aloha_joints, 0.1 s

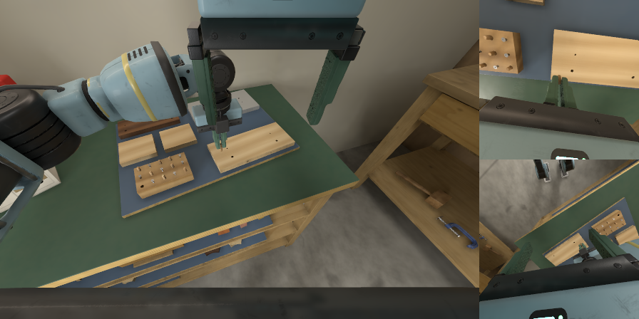R joints 151 18 -84 101 -54 99 -93, 364 -28 341, 0 0 -100, 0 100 0, 110. L joints 114 16 -85 81 87 -95 84, 549 54 106, 1 1 -100, 33 -94 -1, 6. Torso joints 414. Base. Head 0 50. Camera 187 0 466, 64 0 -77, 0 -100 0
[1.995, 0.282, -1.475, 1.416, 1.514, -1.658, 1.466, 0.06, 2.637, 0.318, -1.473, 1.764, -0.938, 1.720, -1.617, 1.00, 0.414, 0.000, 0.000, 0.000, -0.001, 0.873]

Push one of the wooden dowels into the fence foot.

[1.962, 0.189, -1.491, 1.295, 1.471, -1.622, 1.524, 0.00, 2.637, 0.317, -1.473, 1.763, -0.937, 1.720, -1.617, 1.00, 0.414, 0.000, 0.000, 0.000, -0.001, 0.873]
